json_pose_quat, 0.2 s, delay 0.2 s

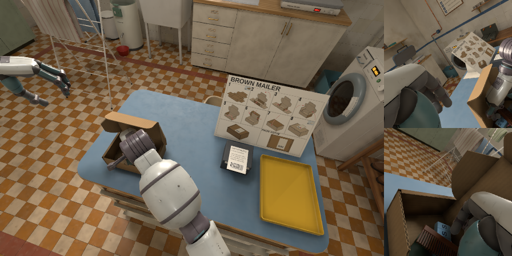R 766 202 49, 13 0 -99, 66 74 8, 28, tips 24 24 133, 25 92 135, 8 54 92. L 740 421 320, 18 -24 -95, -67 68 -30, 56, tips 21 -20 153, 30 -96 155, 6 -97 155. Base. Camera 441 -116 730, 60 14 -79, 28 -96 5
{"right": {"position": [0.766, 0.202, 0.049], "rotation": [0.059, 0.356, 0.932, 0.023], "gripper": 0.028, "thumb": [0.024, 0.024, 0.133], "index": [0.025, 0.092, 0.135], "middle": [0.008, 0.054, 0.092]}, "left": {"position": [0.740, 0.421, 0.320], "rotation": [0.038, -0.369, 0.917, -0.148], "gripper": 0.056, "thumb": [0.021, -0.020, 0.153], "index": [0.030, -0.096, 0.155], "middle": [0.006, -0.097, 0.155]}, "base": [0.000, 0.000, 0.000]}

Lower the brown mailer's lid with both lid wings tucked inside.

{"right": {"position": [0.738, 0.181, 0.104], "rotation": [0.146, 0.361, 0.919, 0.060], "gripper": 0.029, "middle": [0.008, 0.054, 0.093]}, "left": {"position": [0.739, 0.421, 0.320], "gripper": 0.057, "thumb": [0.021, -0.019, 0.153]}}
